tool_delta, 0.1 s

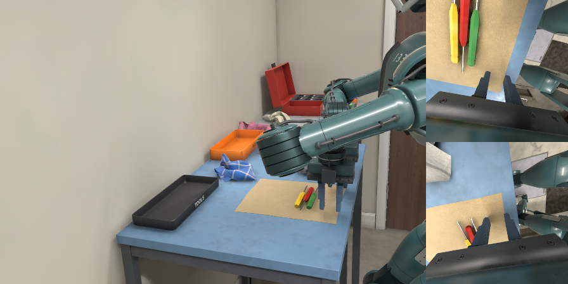R 331 470 1112, 2 100 -1, 92 -2 -39, 31. L 272 472 974, -1 100 0, 92 1 -40, 30. Base. Camera 499, -2 28 96, 100 7 0

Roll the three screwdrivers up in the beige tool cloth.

R499500502 L500500503 B500500500
